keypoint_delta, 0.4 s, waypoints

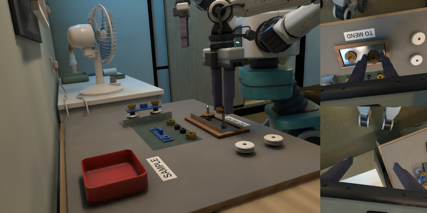R 111 20 1179, 0 100 0, -16 0 -99, 128. L 164 195 709, 0 100 0, 36 0 -93, 41. Base. Camera 273, -2 24 97, 100 8 0

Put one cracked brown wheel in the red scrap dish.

R500500500 L473471469477499535506499461 B500500500
